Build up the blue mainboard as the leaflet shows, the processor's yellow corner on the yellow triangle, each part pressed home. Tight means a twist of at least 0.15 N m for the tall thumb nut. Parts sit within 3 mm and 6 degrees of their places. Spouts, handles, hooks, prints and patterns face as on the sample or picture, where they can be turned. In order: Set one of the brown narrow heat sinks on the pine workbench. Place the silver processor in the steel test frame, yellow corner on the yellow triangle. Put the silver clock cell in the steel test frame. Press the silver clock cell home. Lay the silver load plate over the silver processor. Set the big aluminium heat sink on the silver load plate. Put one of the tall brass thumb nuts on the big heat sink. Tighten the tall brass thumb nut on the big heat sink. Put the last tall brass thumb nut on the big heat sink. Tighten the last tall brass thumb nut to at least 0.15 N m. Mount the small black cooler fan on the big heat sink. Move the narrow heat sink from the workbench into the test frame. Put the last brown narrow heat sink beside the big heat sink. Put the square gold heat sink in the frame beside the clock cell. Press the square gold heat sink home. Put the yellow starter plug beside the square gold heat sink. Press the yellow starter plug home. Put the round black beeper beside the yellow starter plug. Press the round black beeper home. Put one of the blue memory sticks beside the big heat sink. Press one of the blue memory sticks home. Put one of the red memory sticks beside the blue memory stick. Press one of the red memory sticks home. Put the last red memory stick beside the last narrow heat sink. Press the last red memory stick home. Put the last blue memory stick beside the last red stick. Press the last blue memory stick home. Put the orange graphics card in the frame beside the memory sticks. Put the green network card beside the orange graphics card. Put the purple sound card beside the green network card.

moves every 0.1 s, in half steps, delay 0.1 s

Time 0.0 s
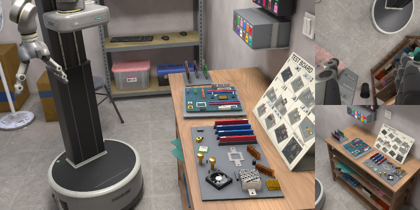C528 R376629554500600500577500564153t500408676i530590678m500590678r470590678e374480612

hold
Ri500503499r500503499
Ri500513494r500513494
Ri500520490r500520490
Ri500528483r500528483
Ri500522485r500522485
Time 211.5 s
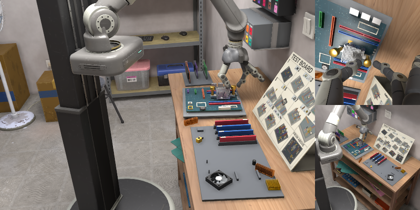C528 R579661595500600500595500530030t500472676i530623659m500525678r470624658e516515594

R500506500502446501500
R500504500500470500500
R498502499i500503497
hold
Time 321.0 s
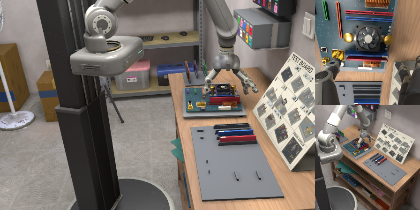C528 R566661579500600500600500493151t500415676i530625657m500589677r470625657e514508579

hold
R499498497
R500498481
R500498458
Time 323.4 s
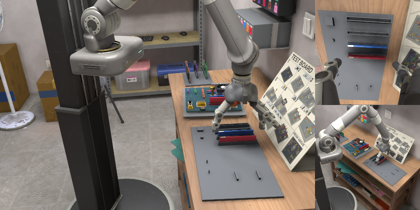C528 R565663506500600500600500498144t500415676i530625657m500582678r470625657e513514535

R498538499500502500500
R498538499
R499530502
R502518501
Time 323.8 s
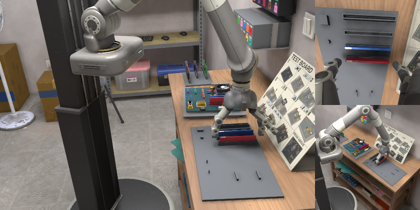C528 R564670506500600500600500497144t500415676i530625657m500582678r470625657e516519533

R500508500
R500502500
hold
hold
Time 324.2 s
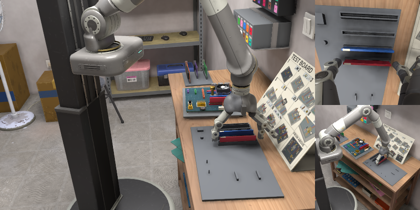C528 R564673506500600500600500497144t500415676i530625657m500582678r470625657e518521533

Rt500504500m500496500
Rt500511500m500488500
Rt500511500
Rt500509500m500495500
Rt500500501i500499501m500493502r500499501
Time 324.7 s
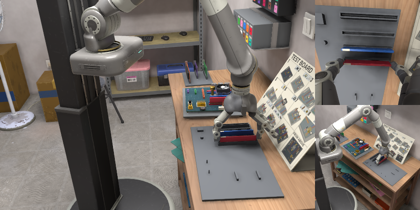C528 R564673506500600500600500497130t500422676i530625657m500575678r470625657e518521533

Rt500510503i500494505m500476503r500494505
Rt500520504i500493506m500460501r500493506
Rt500526504i500493506m500459500r500492506
R498498499t500529502i500492506m500458498r500492506
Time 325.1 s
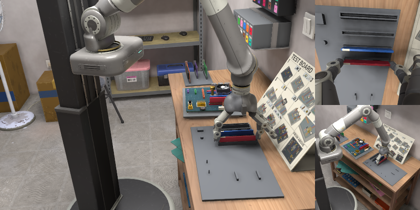C528 R564673506500600500600500498127t500421677i530620661m500571679r470619661e518521533

R498482499t500529502i500492506r500492506
R498464503500498500500i500492506r500492505
R495450516500488500500i500492505m500457498r500492505
R490448532500474500500i500492505r500492505
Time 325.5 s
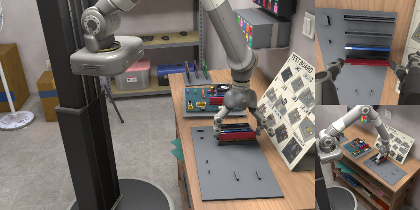C528 R564667507500600500600500499126t500422677i530611668m500572678r470610668e516518534

R484454554500456500500i500494504r500492505
R477466573500440500500i500493504r500492505
R475478585499432502500i500495502r500492504
R474486590499428502500i500498501
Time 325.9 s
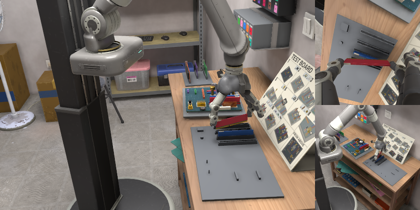C528 R560658520501600500593500537126t500422677i530602673m500572678r470600674e509508538

R476490591502426501500t500527502i500497501
R477490589502426501500i500496502r500497501
R480488588500428500500e489482533
R483490590500428500500
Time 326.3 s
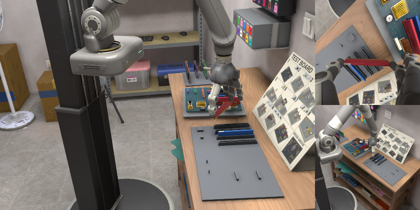C528 R555656540501600500558500582126t500423676i530598675m500572678r470595676e505502544

R490490590501426503500
R496490588501426503500
R503488588502428501500
R507488590500428500500
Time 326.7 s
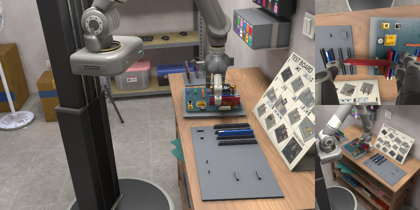C528 R553653561500600499503501600126t500423676i530597676m500572678r470594676e504499551

R512490589500428500500
R518490587502428501500
R525490587502428501500
R529490587502426501500
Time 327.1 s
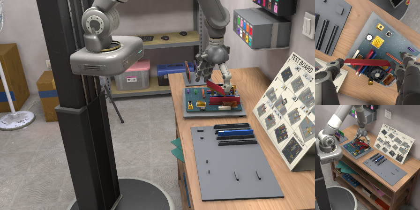C528 R556651580500600499448500586126t500423676i530597676m500572678r470594676e506500555

R531490588503426499500
R533492590501428498500
R532502587501428498500
R531520581500432500500
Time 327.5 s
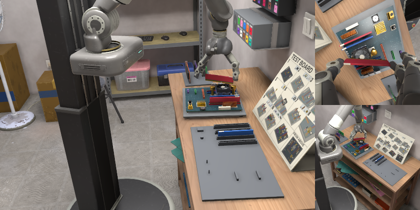C528 R563649600500600500410500544126t500423676i530597676m500572678r470594676e511505559

R523546563500448500500
R515566541501466498500
R507560520501482498500
R501544505
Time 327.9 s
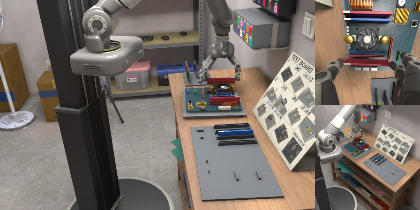C528 R568660613500600500400500509126t500423676i530597676m500572678r470594676e522516564

R500522500
R498506499
hold
hold
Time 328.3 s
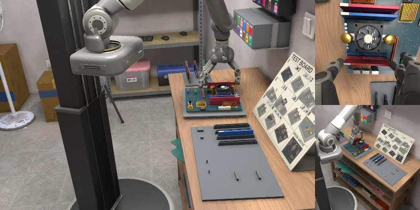C528 R568664613500600500400500508126t500423676i530597676m500572678r470594676e524520566

hold
hold
R499506497503500499500
R498512496504498498500
R498514496
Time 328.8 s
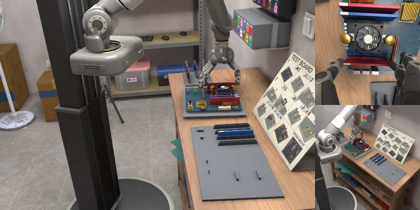C528 R568666613501600501400501508126t500423676i530597676m500572678r470594676e525520566

R501512498
R500508500
hold
hold
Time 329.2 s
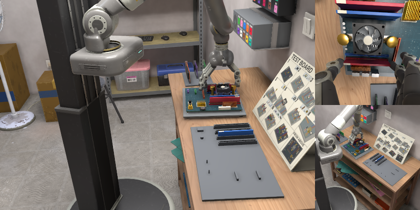C528 R568668613501600501400501507126t500422676i530597676m500572678r470594676e525522565

hold
Rt500521503i500499500m500468501
Rt500507501m500489501
Rt500499500i500501500m500501500
Rt500498500i500501500m500502500
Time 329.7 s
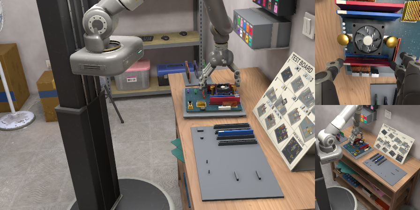C528 R568668613501600501400501507128t500421676i530595676m500573678r470594676e525521566

Rt500497500m500503500
Rt500497501m500503501
Rt500495500i500513492m500506500r500514493
Rt500497500i500517490m500505500r500520489
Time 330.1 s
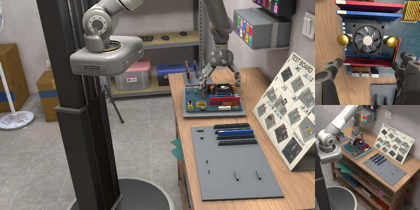C528 R567668613501600501400501507136t500418676i530597676m500577678r470594676e525522566

Rt500500499i500516490r500522486
R500494500t500501500i500516489m500502500r500516489
R500488500i500512491r500512491
R500480500499500502500i500509493r500507494
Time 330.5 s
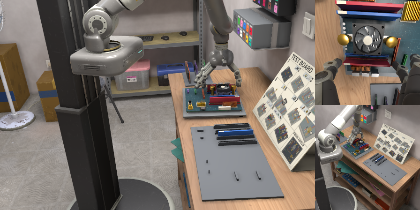C528 R568667613501600501400501507142t500416676i530618663m500581678r470619662e525521565

R500476500498500503500i500504496
R502484501r500502498
Ri500503498
R500500500i500505496
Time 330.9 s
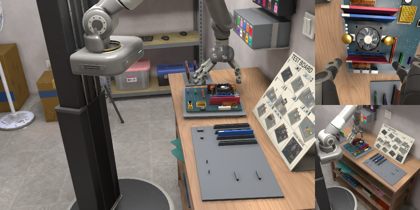C528 R568663613500600500400500507142t500416676i530621660m500582678r470624657e524519565

Ri500504497
Ri500501499
hold
Rt500504500m500496500
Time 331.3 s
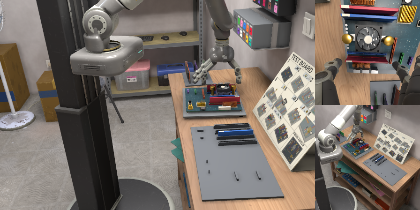C528 R568663613500600500400500507142t500416676i530625657m500582678r470625657e524519565

Rt500512500m500489500
Rm500489500
Rt500509500m500489500
Rt500505500m500496500
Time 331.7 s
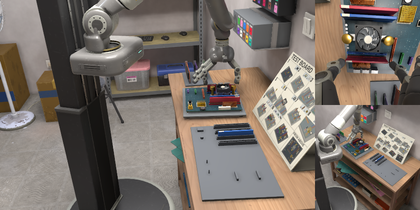C528 R568663613500600500400500507121t500427676i530625657m500571678r470625657e524519565

Rt500504500m500496500
Rt500497500i500499501m500495500r500499501
Rt500506501i500495504m500481500r500494505
Rt500502500i500499500m500499500r500500501
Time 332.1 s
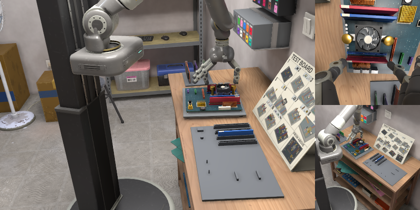C528 R568663613500600500400500507113t500429677i530625657m500565678r470624657e524519565

Rt500511500i500498502m500489500r500498502
Rt500501499i500503497m500507500r500503497
R500502500t500499499m500506499
R497506501498502499500r500502498
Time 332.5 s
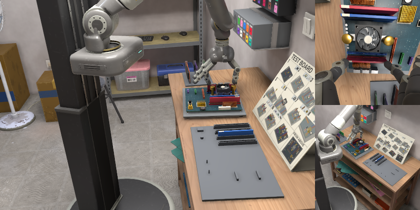C528 R568663613500600500400500507106t500434676i530622660m500563679r470623658e524520565

R497510501i500505496
R499512502i500505496m500501500
R500516500
R498522499
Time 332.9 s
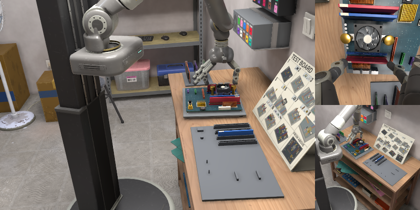C528 R568664613501600500400501508110t500433676i530624658m500566677r470625657e524520566

R498526499m500500501
R499530497
Rm500499502
Rt500499501
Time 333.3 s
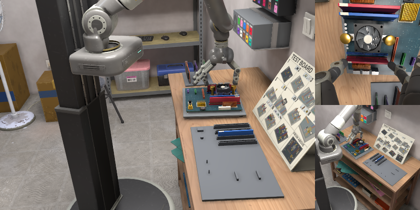C528 R568665613501600500400501508112t500433675i530625657m500568677r470625657e525520566

Rm500497503
hold
R497526501t500494501m500500503
R498514499t500484500m500510502
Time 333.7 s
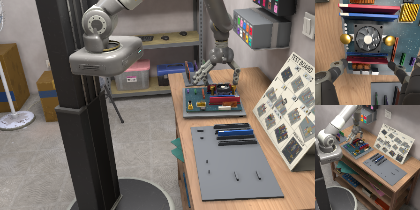C528 R568665613501600500400501508112t500433676i530625657m500568677r470625657e525520566

R498500499t500478499m500516501
R503488499t500478498
R503480499t500488498m500505499
R500482500t500499500
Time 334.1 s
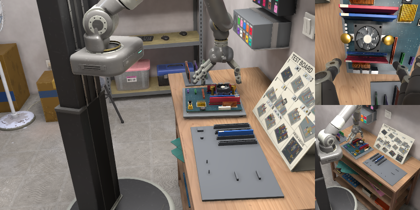C528 R568663613501600500400501508148t500413675i530625657m500584679r470625657e524519566

R498492499t500504501m500498499
hold
hold
R499484490500508500500
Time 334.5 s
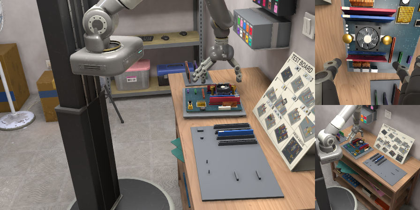C528 R568662613500600500400500508144t500415676i530625657m500582678r470625657e523518565

R500472477500522500500
R497472454500542500500
R498480433500560500500
R499486425500568500500e475472483
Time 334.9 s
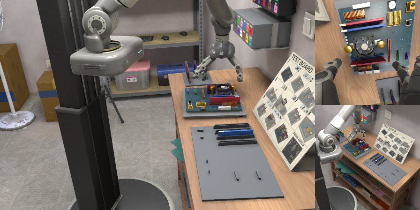C528 R567656605500600500405500532143t500416676i530625657m500582678r470625657e520514563

R496494421500572500500e479476485
R496496421500572500500e481482481
R498496422499570502500e484484481
R499496420499570502500e485486482
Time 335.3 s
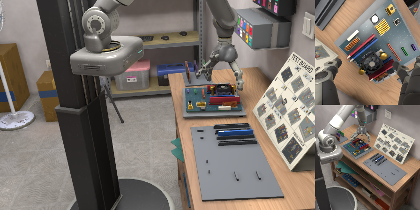C528 R567655588500600500437500577143t500416676i530625657m500582678r470625657e514508558

R498498422500570500500
R496498421500572500500
R498496422500572500500
R498496422500570500500
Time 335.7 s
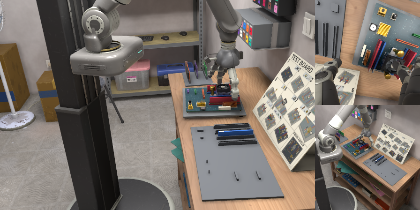C528 R566654568500600500495500600143t500416676i530625657m500582678r470625657e510505553

R496498421500570500500
R496498421500570500500
R498498422500570500500
R498496422499570502500
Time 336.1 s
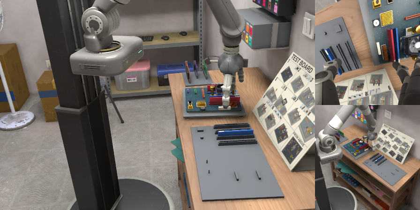C528 R566653553500600501542500591143t500416676i530625657m500582678r470625657e509504550

R498496422497570501500
R498496422498570499500
R498498422500570500500
R498504422500572500500
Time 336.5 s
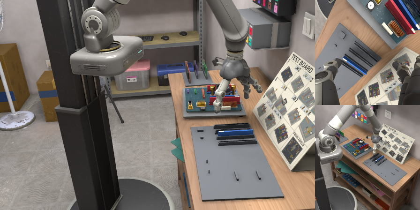C528 R565653535500600500584500554143t500416676i530625657m500582678r470625657e508504546

R497510424500570500500
R498524433500560500500
R500536446498548499500
R498542468497528501500
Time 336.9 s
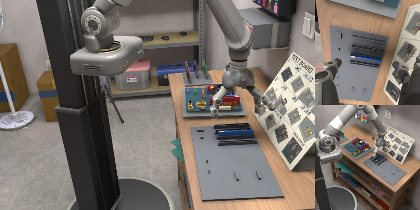C528 R565656519500600501600500506143t500416676i530625657m500582678r470625657e510507542

R500536488
R498520499498500499500
hold
hold
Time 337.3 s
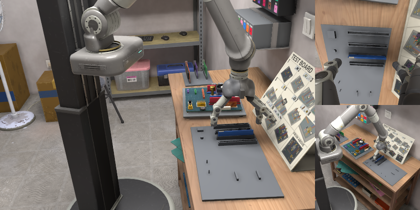C528 R564663516500600500600500498143t500416676i530625657m500582678r470625657e514512540

hold
R502514501
R502528501503500499500
R502538501
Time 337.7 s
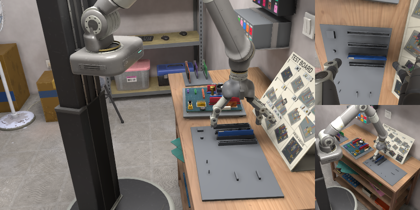C528 R565665516500600500600500498143t500416676i530625657m500582678r470625657e514513540

R501540498500500500500
R500530500
R500518500
R498508499
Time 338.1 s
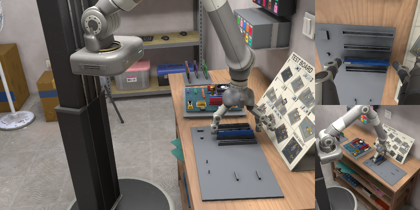C528 R565672516500600500600500498143t500416676i530625657m500582678r470625657e518518538

hold
hold
hold
Rt500508500m500491500
Rt500511500m500488500
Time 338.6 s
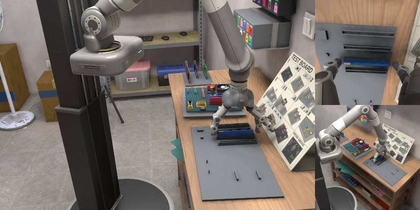C528 R565673516500600500600500498143t500416676i530625657m500582678r470625657e518519537

Rt500510500m500495500
Rt500502500m500499500
Rt500505503i500498502m500484503r500497503
R502500501t500515504i500494505m500467502r500493506
